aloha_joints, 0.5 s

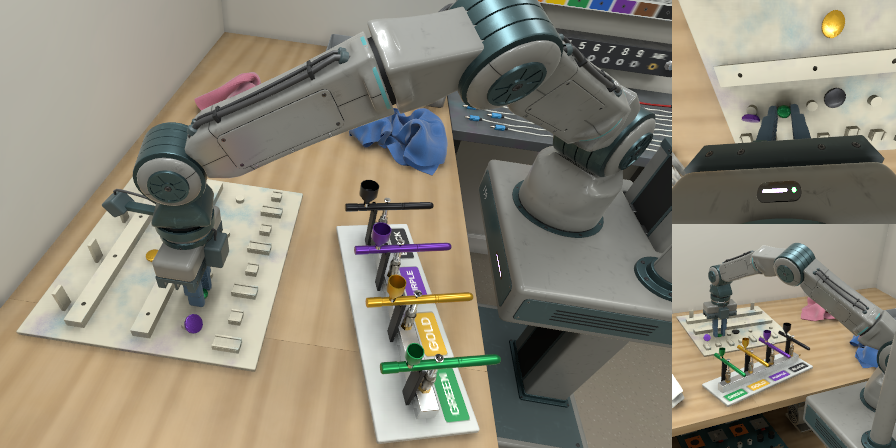R joints -41 56 -26 67 24 62 14, 636 304 826, 0 0 -100, 1 -100 0, 19. Torso joints 451. Base. Camera 441 654 1341, 3 -72 -70, -99 -13 9
[-0.716, 0.984, -0.446, 1.161, 0.420, 1.081, 0.240, 0.17, 0.451, 0.000, 0.000, 0.000]

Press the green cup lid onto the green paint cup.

[-0.790, 0.831, -0.460, 1.255, 0.371, 1.134, 0.262, 0.00, 0.451, 0.000, 0.000, 0.000]
